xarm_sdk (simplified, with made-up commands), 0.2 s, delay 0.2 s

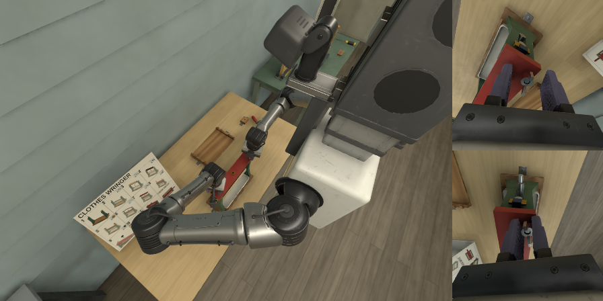R 269 -136 232, 1 -1 -100, -99 -17 0, 16. L 330 120 232, 0 0 -100, 95 32 0, 44. Base. Camera 120 449 1203, 24 -48 -85, -86 -51 4
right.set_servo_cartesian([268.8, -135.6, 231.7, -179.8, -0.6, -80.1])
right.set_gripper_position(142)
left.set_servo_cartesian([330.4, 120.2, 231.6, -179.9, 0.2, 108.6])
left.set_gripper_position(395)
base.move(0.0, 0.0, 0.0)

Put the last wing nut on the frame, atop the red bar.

right.set_servo_cartesian([268.7, -136.6, 230.7, -179.8, -0.7, -79.9])
right.set_gripper_position(395)
left.set_servo_cartesian([330.4, 120.0, 231.6, -179.9, 0.2, 108.6])
base.move(0.1, 0.0, 0.0)
